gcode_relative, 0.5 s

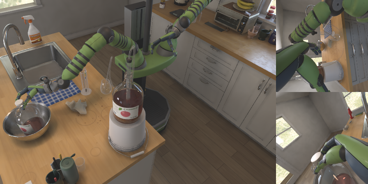R 204 -1086 242, 29 -88 -39, -94 -34 7, 34, tips 16 14 148, 20 62 145, 7 64 144. L 380 -199 340, 54 -54 -64, 71 71 0, 118, tips 15 35 137, 23 -120 138, 6 -120 138. Camera 1195 -1095 1125, -55 47 -69, 61 79 5

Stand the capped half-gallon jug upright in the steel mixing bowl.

T1 G91 G1 X-0.8 Y0.0 Z-13.7 A-0.3 B0.2 C0.0 S19.4
